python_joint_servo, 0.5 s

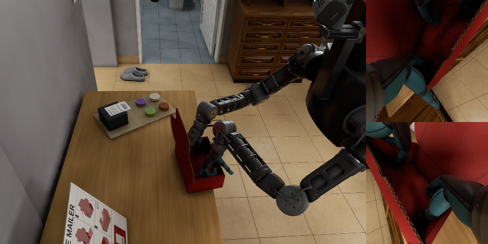R joints 25 21 -35 94 38 -65 -4, 559 -74 17, -3 5 -100, 77 64 1, 56, tips 17 14 124, 24 85 125, 6 84 125, -9 41 67. L joints 41 15 -59 95 20 -114 43, 469 86 46, -41 41 -82, -90 -5 43, 96, tips 15 12 123, 24 -104 125, 7 -107 125, -10 -40 67. Torso joints 279. Base. Camera 719 830 1017, -9 -75 -66, -100 8 5
right.servo_j([0.442, 0.371, -0.617, 1.633, 0.664, -1.132, -0.077])
right.gripper.move(0.056)
right.move_thumb(0.017, 0.014, 0.124)
right.move_index(0.024, 0.085, 0.125)
right.move_middle(0.006, 0.084, 0.125)
right.move_ring(-0.009, 0.041, 0.067)
left.servo_j([0.719, 0.266, -1.032, 1.655, 0.348, -1.986, 0.744])
left.gripper.move(0.096)
left.move_thumb(0.015, 0.012, 0.123)
left.move_index(0.024, -0.104, 0.125)
left.move_middle(0.007, -0.107, 0.125)
left.move_ring(-0.010, -0.040, 0.067)
torso.move(0.279)
base.move(0.000, 0.000, 0.000)

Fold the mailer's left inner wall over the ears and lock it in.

right.servo_j([0.400, 0.388, -0.591, 1.594, 0.735, -1.096, -0.117])
right.gripper.move(0.060)
right.move_thumb(0.010, 0.010, 0.124)
right.move_middle(0.004, 0.084, 0.128)
right.move_ring(-0.011, 0.037, 0.065)
left.servo_j([0.865, 0.306, -1.194, 1.584, 0.542, -2.016, 0.882])
left.move_thumb(0.015, 0.013, 0.123)
left.move_index(0.023, -0.106, 0.125)
left.move_middle(-0.002, -0.104, 0.125)
left.move_ring(-0.009, -0.039, 0.065)
torso.move(0.278)
